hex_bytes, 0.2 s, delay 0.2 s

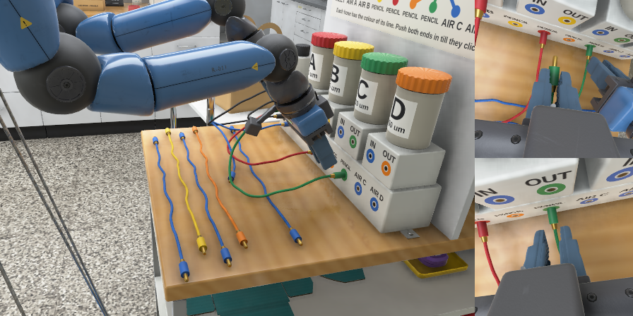R 181 333 667, 52 85 13, 25 0 -97, 17. L 110 266 766, 57 81 -10, 26 -29 -92, 11. Base. Camera 415, 2 46 89, 100 -5 0

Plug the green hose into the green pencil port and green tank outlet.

7849946D179B8098A9D187D196B8A2800800800FFF7FB8017FF
